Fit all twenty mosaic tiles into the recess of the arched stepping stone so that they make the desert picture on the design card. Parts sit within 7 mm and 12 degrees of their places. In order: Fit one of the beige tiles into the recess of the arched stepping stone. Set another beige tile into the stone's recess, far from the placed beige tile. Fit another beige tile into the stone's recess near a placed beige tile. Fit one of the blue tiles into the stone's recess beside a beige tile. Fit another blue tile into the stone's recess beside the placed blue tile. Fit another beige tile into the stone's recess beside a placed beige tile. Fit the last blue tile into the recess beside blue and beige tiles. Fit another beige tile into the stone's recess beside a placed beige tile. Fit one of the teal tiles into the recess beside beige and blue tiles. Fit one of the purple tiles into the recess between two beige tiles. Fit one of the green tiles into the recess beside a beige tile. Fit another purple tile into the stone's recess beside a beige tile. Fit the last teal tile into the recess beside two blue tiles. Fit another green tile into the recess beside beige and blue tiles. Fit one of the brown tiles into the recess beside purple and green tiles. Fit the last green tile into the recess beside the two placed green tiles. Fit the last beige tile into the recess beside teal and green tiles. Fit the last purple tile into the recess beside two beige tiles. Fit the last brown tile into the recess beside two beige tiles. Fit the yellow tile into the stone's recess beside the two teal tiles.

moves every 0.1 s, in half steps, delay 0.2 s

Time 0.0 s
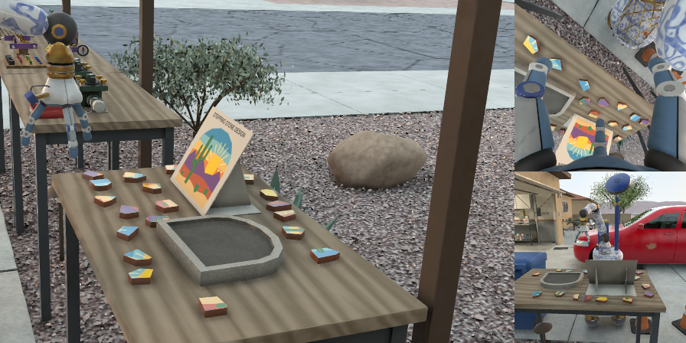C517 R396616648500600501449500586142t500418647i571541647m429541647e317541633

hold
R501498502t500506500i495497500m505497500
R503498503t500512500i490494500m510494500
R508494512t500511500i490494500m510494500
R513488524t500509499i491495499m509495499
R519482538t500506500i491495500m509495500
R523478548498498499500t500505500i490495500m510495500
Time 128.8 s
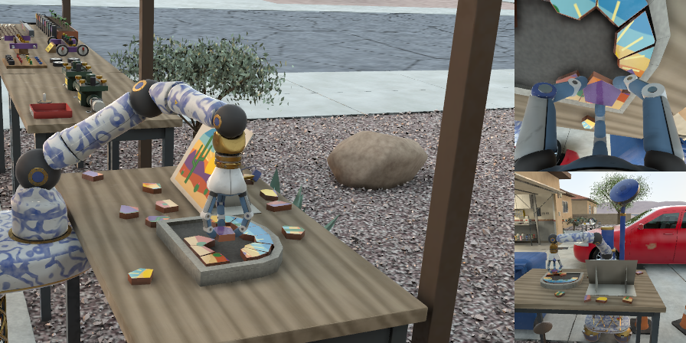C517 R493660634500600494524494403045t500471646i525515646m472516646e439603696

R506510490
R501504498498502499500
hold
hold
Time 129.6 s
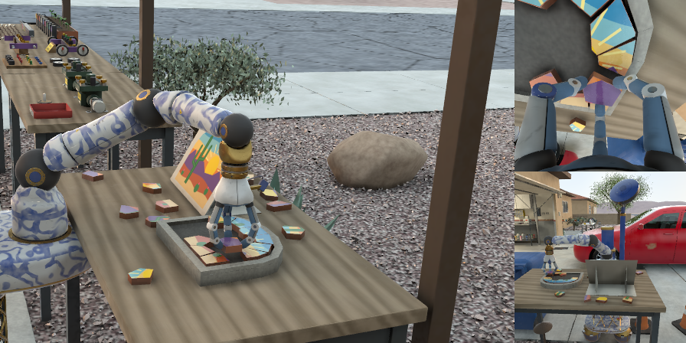C517 R495663629501600493523493403045t500471646i525515646m472516646e440605694

R508504498499498498500
R510506497499498498500
R508506498
R504508499
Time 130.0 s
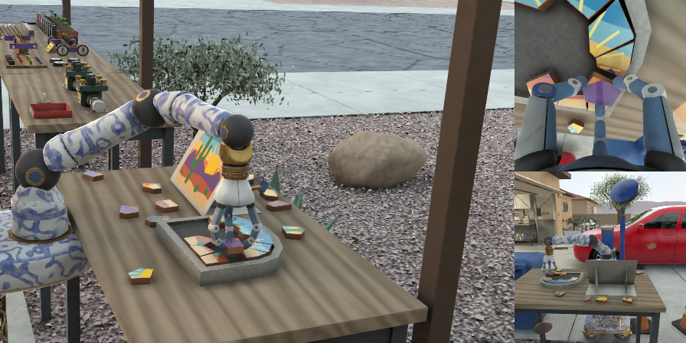C517 R497664629502600493525493403045t500471646i525515646m472516646e441605693

R502510499
R500514500
R500510500t499513495i481494493m524489490
hold
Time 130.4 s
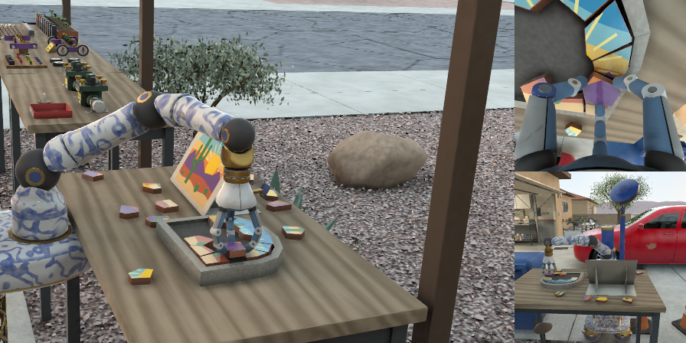C517 R497666629502600493525493403045t500471646i525515646m472516646e441606693

R502500499
hold
hold
hold
R500498500t499506498i490497497m512494496
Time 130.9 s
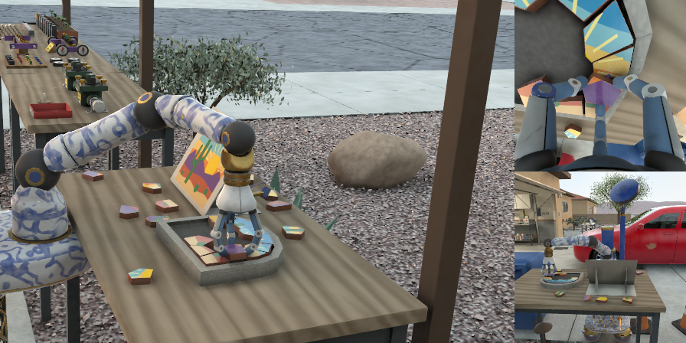C517 R497667629502600493525492403045t500471645i525516646m472516646e441606693

R499496498t500500501i499500500m501500500
Rt500499500i501500500m499500500
Rt500499500i501501500m499501500
R501496502t500498500i501501500m499501500
R501492502t500497500i502501500m499501500
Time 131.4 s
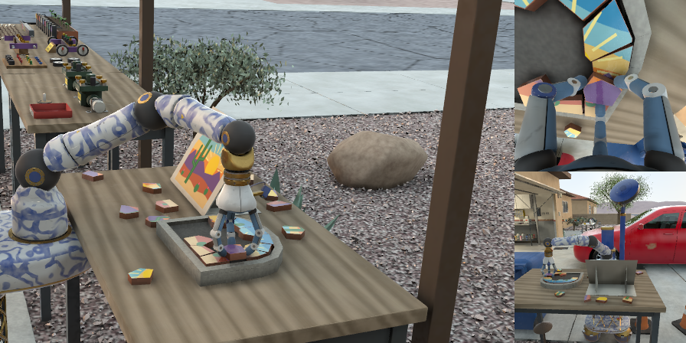C517 R497666628502600493525492403049t500469646i527516646m470518647e441606693

R500482500t500493500i506503500m496502500
R498472501t500493500i506503500
R493464506502500501500
R487464512507500502500
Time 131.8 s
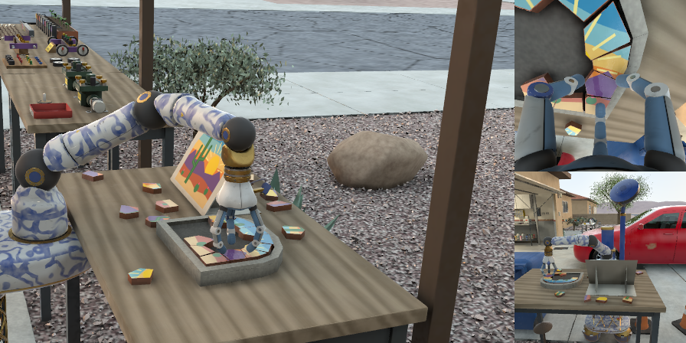C517 R497663628502600493525492403059t500463646i532519646m467519647e441605692

R479474514509500504500i501500500e492490500
R477488515509500504500i501500500
R485498512507500502500
R491498506
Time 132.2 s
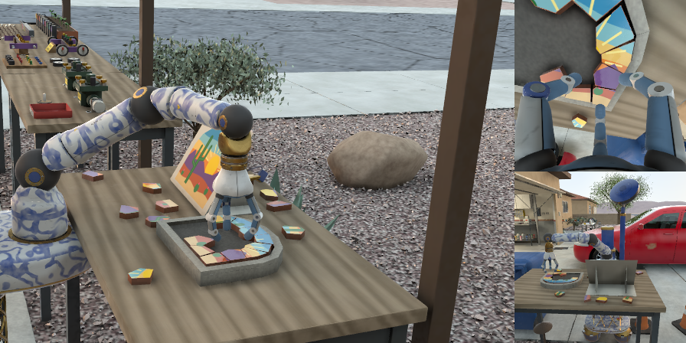C517 R494658631501600498525498403063t500461646i534520646m466520647e439602692

R497498503
hold
hold
hold
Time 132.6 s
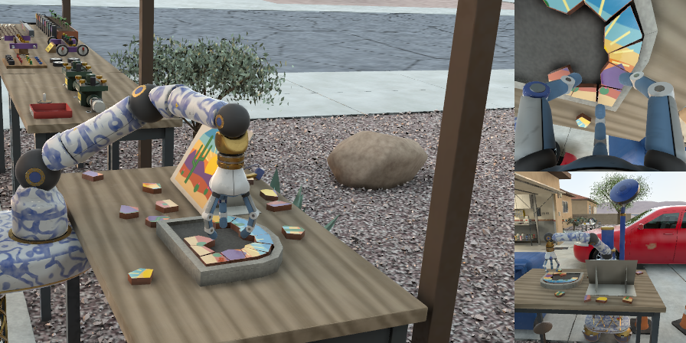C517 R493657632500600499525499403063t500461646i534520646m466520647e438602693

R499500502t500505500i496497500m505497500
R494500508t500510500i491495500m510494500
R486500518500498500500t500511500i490494500m510494500
R477500531t500511500i490494500m510494500
R467500548501498502500t500511500i490494500m510494500
R460500560501496502500t500511500i490494500m511494500
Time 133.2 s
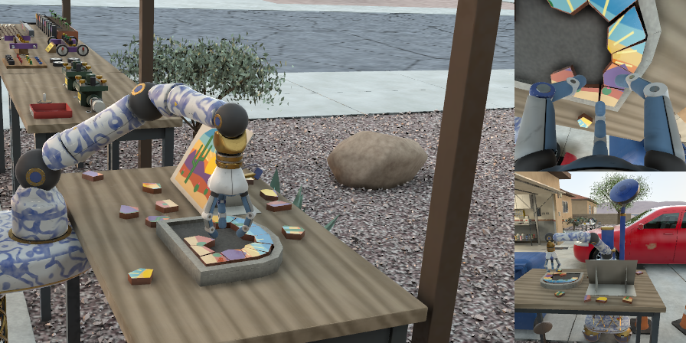C517 R491658635500600499526499403043t500471646i526515646m475514647e436599698

R452500567500496500500m507496500e461468571
R449500572500496500500t500504498i494497497m507496497e453470573
R449500572501496502500t500501501i498499500m502499500e450470567
R451498571501496502500t500500501i499499499m502499499e446472560
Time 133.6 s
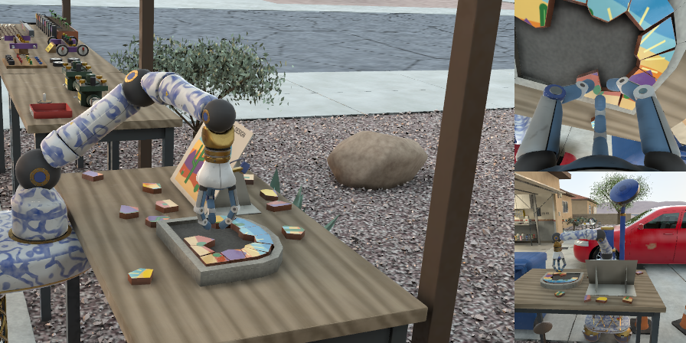C517 R482658647501600500528499404019t500483646i516509646m485508647e428592712

R452498569501496502500t500506498i492495497m509495496e443474557
R452500569t500502500i500500501m501500501e442480553
R454500568501496502500t500502499i499500500m501499500e443482549
R456500566t500507497i493496496m507496496e442486547
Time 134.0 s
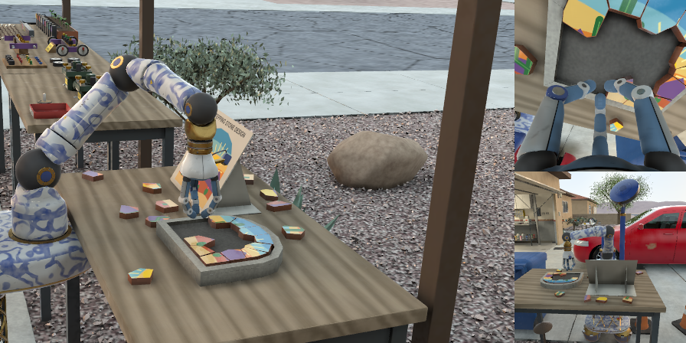C517 R471658662501600499531499405008t500486645i511506644m491505644e416587724

R458500565501496502500t500501500i499500500m501500500e442490545
R458500565501496502500t500503499i495497498m505497498e441494543
R458500567501496502500t500496502i504503503m494503503e441496543
R461500569502496501500t500497502e441500543
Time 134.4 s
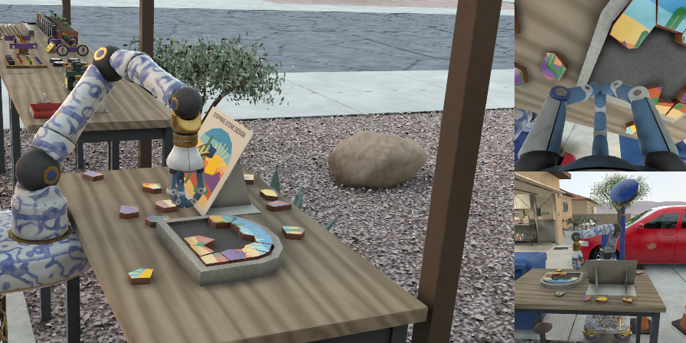C517 R462658676500600499533499406003t500490644i509505644m493504644e402584734

R461500571502494501500
R460500573501494502500i502501501
R457500578500494500500
R457500584500494500500
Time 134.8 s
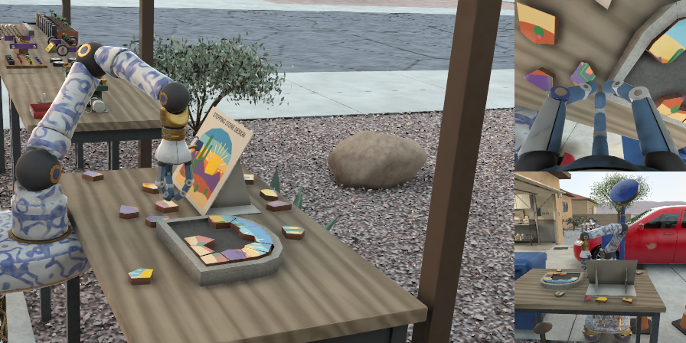C517 R453658691500600500537500407011t500486646i512507646m488506646e389585743

R456500591501492502500
R457500594501490502500
R457500601501490502500e421534538
R455500603502490501500e422536534
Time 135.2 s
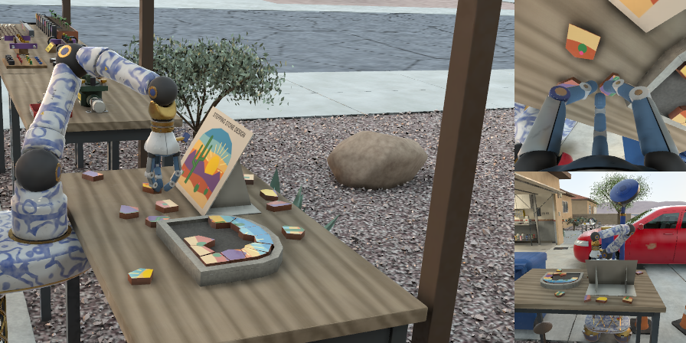C517 R444658709500600499542499409011t500486647i512507646m488507646e372590752

R456502605502490501500
R457502607502490501500
R457500607501488502500
R457500607501488502500
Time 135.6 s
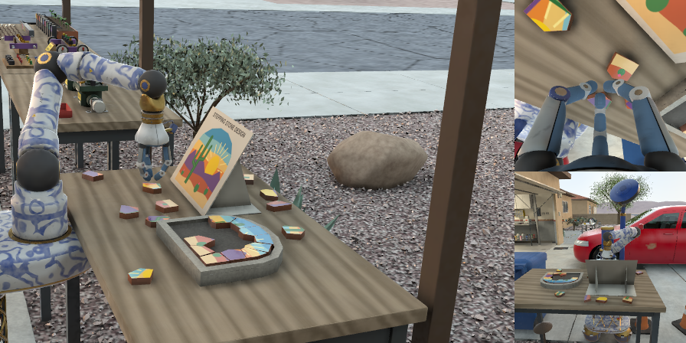C517 R434658730500600499548499412012t500486647i512507646m488507646e355597758

R457500607502490501500
R457502609502490501500e449532503
R461502610502490499500e460532507
R468502612502490499500e473528507
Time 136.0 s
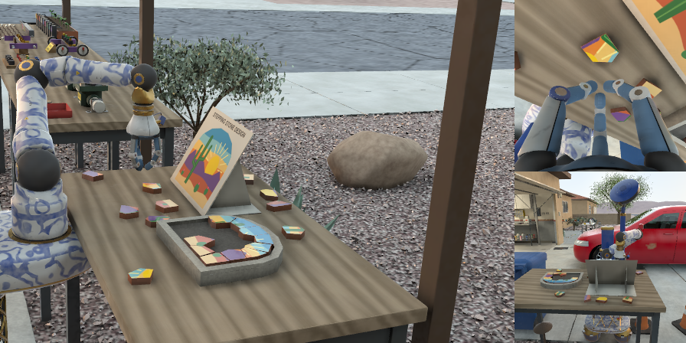C517 R424658753500600499555499417012t500486647i512507646m488507646e342604759

R481502613502492499500e493524512
R495504613
R515506608501500498500
R531506599501502496500
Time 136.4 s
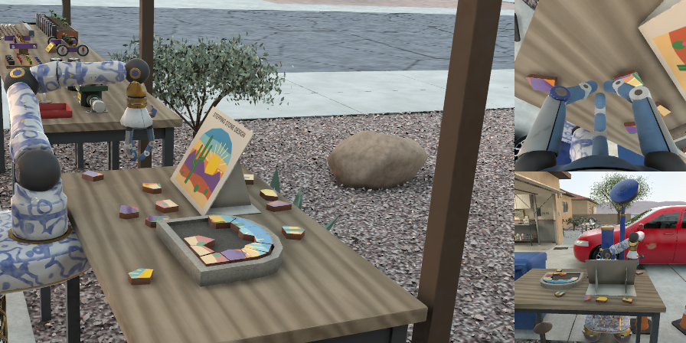C517 R418659776501600498560498420012t500486647i512507646m488507646e339610762

R543506590501502496500
R553506581501504496500e566524530
R563508570500506494500
R572508566502506491500
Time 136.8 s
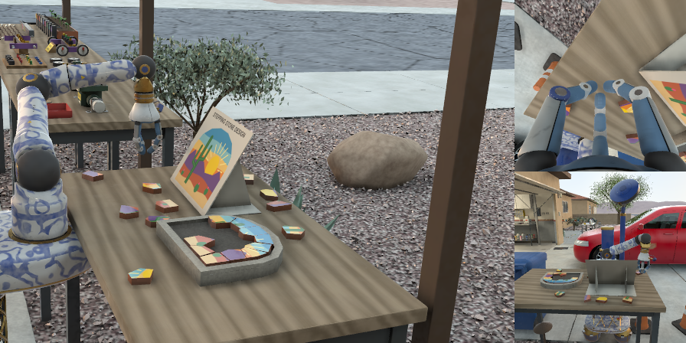C517 R424660796504600497560496420012t500486647i512507646m488507646e350614767

R583508554505506488500
R594508543505506486500e582520513
R604508534505506486500e585524508
R608508525506506484500e585524506
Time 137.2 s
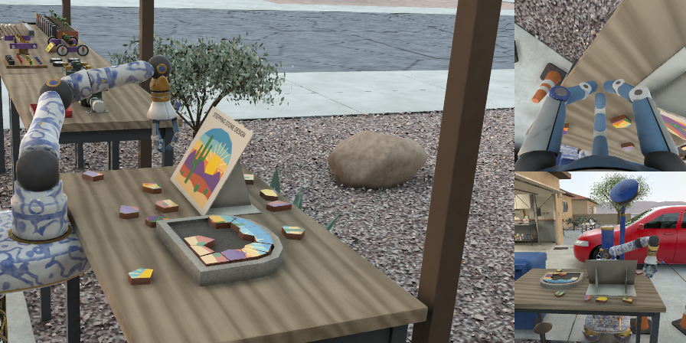C517 R439662809510599497555492417012t500486647i512507646m488507646e366619771

R606508517506506484500
R603508512504508484500
R599508504505512486500
R593510498503514489500
